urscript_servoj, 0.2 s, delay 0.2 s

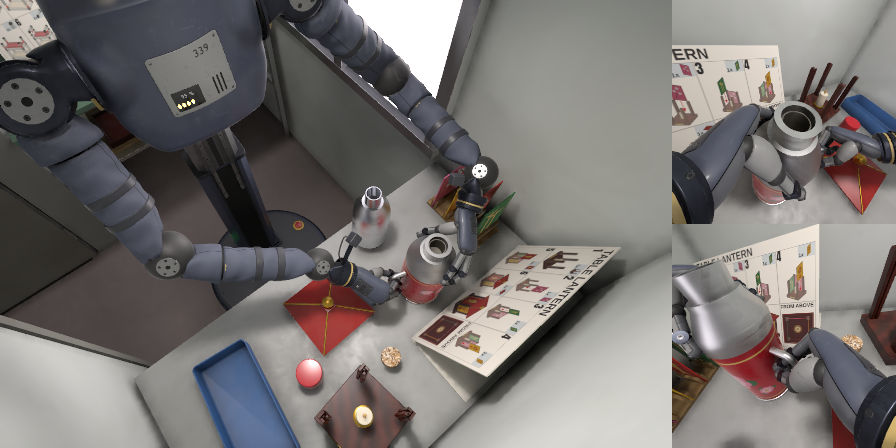R joints 34 0 -80 58 -20 -18 127, 499 197 113, 0 77 -64, 100 1 0, 0, tips 15 40 124, 23 48 125, 5 49 125, -10 41 60, -22 41 55. L joints 14 37 -12 72 94 -59 -17, 527 269 194, -16 -70 -69, -98 22 1, 96, tips 12 18 120, 22 -107 123, 5 -108 124, -12 -106 122, -27 -100 105. Torso joints 929. Base. Camera 690 -97 1064, -38 24 -89, 58 82 -2
servoj([0.5894, 0.0074, -1.4000, 1.0047, -0.3490, -0.3128, 2.2162]) # right
rq_move(255) # right
set_thumb([0.015, 0.040, 0.124]) # right
set_index([0.023, 0.048, 0.125]) # right
set_middle([0.005, 0.049, 0.125]) # right
set_ring([-0.010, 0.041, 0.060]) # right
set_little([-0.022, 0.041, 0.055]) # right
servoj([0.2442, 0.6444, -0.2169, 1.2599, 1.6330, -1.0294, -0.3016]) # left
rq_move(0) # left
set_thumb([0.012, 0.018, 0.120]) # left
set_index([0.022, -0.107, 0.123]) # left
set_middle([0.005, -0.108, 0.124]) # left
set_ring([-0.012, -0.106, 0.122]) # left
set_little([-0.027, -0.100, 0.105]) # left
set_torso([0.929])
set_base([0.000, 0.000, 0.0000])

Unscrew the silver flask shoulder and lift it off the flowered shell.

servoj([0.5856, 0.0073, -1.3958, 1.0060, -0.3550, -0.3138, 2.2168]) # right
set_thumb([0.015, 0.044, 0.123]) # right
set_index([0.023, 0.049, 0.125]) # right
set_middle([0.006, 0.048, 0.124]) # right
set_little([-0.021, 0.041, 0.055]) # right
servoj([0.0772, 0.6579, -0.1743, 1.4612, 1.4747, -0.7640, -0.0016]) # left
rq_move(6) # left
set_thumb([0.016, -0.025, 0.124]) # left
set_index([0.019, -0.082, 0.127]) # left
set_middle([0.005, -0.096, 0.126]) # left
set_ring([-0.012, -0.100, 0.123]) # left
set_little([-0.028, -0.102, 0.104]) # left
set_base([0.000, 0.000, -0.0001])
